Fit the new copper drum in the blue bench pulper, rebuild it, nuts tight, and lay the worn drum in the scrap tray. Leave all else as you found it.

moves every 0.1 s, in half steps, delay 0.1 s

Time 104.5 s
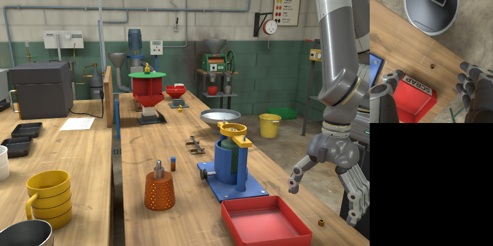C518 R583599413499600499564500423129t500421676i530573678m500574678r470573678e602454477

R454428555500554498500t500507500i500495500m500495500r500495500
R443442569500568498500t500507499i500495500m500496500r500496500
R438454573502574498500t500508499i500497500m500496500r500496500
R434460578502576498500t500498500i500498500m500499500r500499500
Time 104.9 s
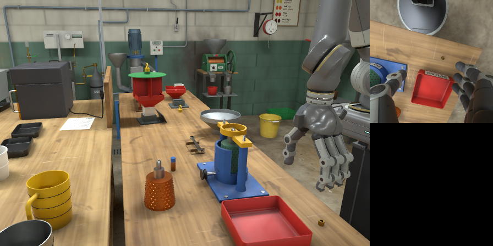C518 R574586424499600499533499405114t500428676i530565678m500566678r470566678e614448484

R436460578500576500500t500502501i500495500m500496500r500496500
R436460578500576500500t500504500i500499500m500498500r500498500
R438460575502574500500t500502500m500499500r500499500
R436460574502574500500t500507500i500498500m500497500r500497500
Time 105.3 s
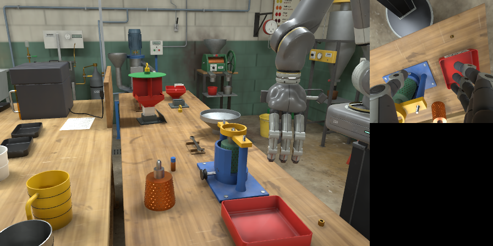C518 R558575443500600499468499405107t500432676i530562678m500562678r470562678e623445488

R438460575502576500500t500502500i500501500m500500499r500500499e502500516
R438460577502574500500t500503500i500499500m500499500r500499500
R438462575500572500500t500500499i500501500m500501500r500501500
R443464567500566500500i500501500m500501500
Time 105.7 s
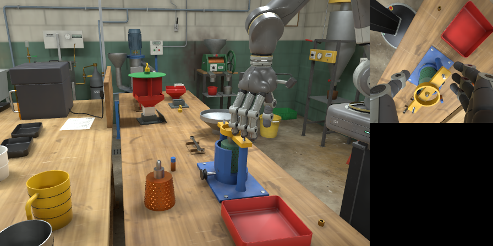C518 R544566460500600500421500439103t500435676i530561678m500561678r470562678e622445491

R454472555502556500500r500501500
R464484542502542500500
R475498529502528502500
R487512513500514502500
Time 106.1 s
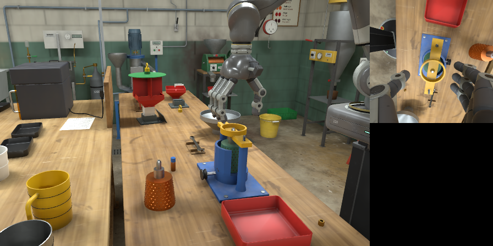C518 R536561470500600500404500471104t500435676i530562678m500562678r470562678e620446493

R496514504
R500508500
hold
hold
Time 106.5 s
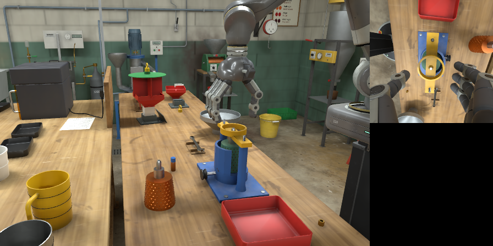C518 R534564472500600500403500477104t500435676i530562678m500562678r470562678e618447493

hold
hold
R500512500
R500524500
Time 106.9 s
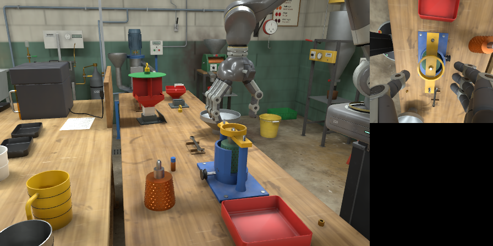C518 R534564472499600500403499477104t500435676i530562678m500562678r470562678e618447493

R500538500
R500544500
R502538500
R500526502
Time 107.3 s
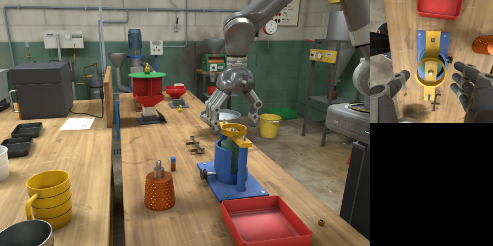C518 R534572472500600500403500477104t500435676i530562678m500562678r470562678e614448494

R500514502
hold
hold
Rt500505500i500496500m500495500r500495500
Rt500506500i500495500
